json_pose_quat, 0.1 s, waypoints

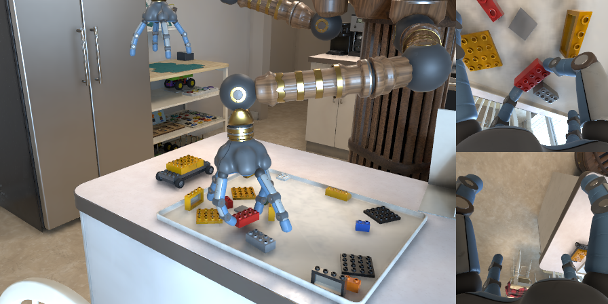R 752 -349 1233, 0 0 -100, 0 100 0, 195, tips 0 -110 179, 109 0 179, 0 109 179, -109 0 179. L 761 495 959, -3 11 -99, -95 -31 0, 60, tips 0 39 179, 132 0 168, 0 -40 179, -131 0 168. Base. Camera 1128 1309 1439, -35 -87 -35, -93 37 1
{"right": {"position": [0.752, -0.349, 1.233], "rotation": [0.001, 0.000, -1.000, 0.001], "gripper": 0.195, "thumb": [0.000, -0.110, 0.179], "index": [0.109, 0.000, 0.179], "middle": [0.000, 0.109, 0.179], "ring": [-0.109, 0.000, 0.179]}, "left": {"position": [0.761, 0.495, 0.959], "rotation": [0.034, -0.807, 0.588, 0.047], "gripper": 0.060, "thumb": [0.000, 0.039, 0.179], "index": [0.132, 0.000, 0.168], "middle": [0.000, -0.040, 0.179], "ring": [-0.131, 0.000, 0.168]}, "base": [0.000, 0.000, 0.000]}

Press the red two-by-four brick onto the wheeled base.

{"right": {"position": [0.751, -0.350, 1.233], "rotation": [0.001, 0.000, -1.000, 0.000]}, "left": {"position": [0.760, 0.491, 0.999], "rotation": [0.035, -0.806, 0.588, 0.047], "gripper": 0.046, "thumb": [0.000, 0.036, 0.178], "middle": [0.000, -0.034, 0.177]}, "base": [-0.001, 0.000, 0.000]}
